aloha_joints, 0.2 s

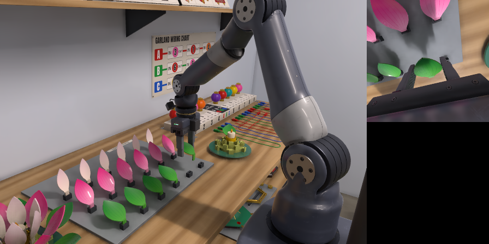R joints 17 37 90 -1 56 -18, 477 -129 83, -5 0 -100, 2 -100 0, 55. Torso joints 470. Base. Camera -26 664 525, 51 -79 -34, -83 -56 4
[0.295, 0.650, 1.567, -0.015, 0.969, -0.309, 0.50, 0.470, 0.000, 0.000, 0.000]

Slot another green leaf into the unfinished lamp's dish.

[0.395, 0.674, 1.471, -0.020, 1.028, -0.403, 0.45, 0.470, 0.000, 0.000, 0.000]
